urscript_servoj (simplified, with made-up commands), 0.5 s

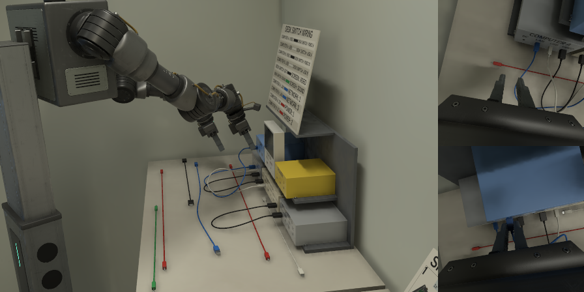R joints 49 -3 -40 46 -24 -76 89, 692 -102 944, 35 -22 -91, -52 -85 0, 13. L joints 48 5 -48 50 -47 -44 56, 667 62 910, 36 -22 -91, -52 -85 0, 25. Torso joints 928. Base. Camera -460 -1422 1486, 58 76 -29, 79 -61 -5
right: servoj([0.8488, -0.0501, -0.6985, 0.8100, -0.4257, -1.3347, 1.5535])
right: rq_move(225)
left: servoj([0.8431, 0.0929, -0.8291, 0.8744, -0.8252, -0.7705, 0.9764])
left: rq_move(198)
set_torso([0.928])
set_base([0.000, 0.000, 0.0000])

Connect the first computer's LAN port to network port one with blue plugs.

right: servoj([0.8459, -0.0417, -0.7167, 0.8239, -0.4127, -1.3301, 1.5590])
right: rq_move(254)
left: servoj([0.8469, 0.0882, -0.8307, 0.8611, -0.8208, -0.7659, 0.9706])
set_base([0.000, 0.000, -0.0004])
